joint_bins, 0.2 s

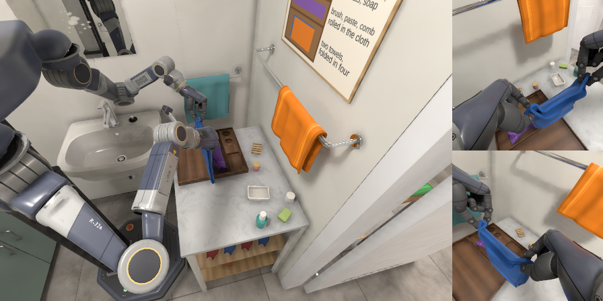R joints 34 62 -82 108 44 -65 59, 471 20 281, -5 35 -94, 95 31 6, 0, tips 14 37 125, 20 52 126, 7 45 63, -10 43 56, -22 42 50. L joints 64 45 -67 112 56 -79 26, 472 173 280, -6 -37 -93, -99 15 0, 0, tips 13 -38 123, 17 -56 125, 7 -45 63, -10 -43 56, -22 -42 51. Torso joints 699. Base. Camera 429 -530 850, 15 66 -74, 97 -23 -1

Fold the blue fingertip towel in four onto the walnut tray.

107 126 133 121 114 117 151 0 128 128 128 128 128 128 128 128 128 128 128 128 128 128 128 138 128 132 123 135 126 116 0 128 128 128 128 128 128 128 128 128 128 128 128 128 128 128 128 128 128 128
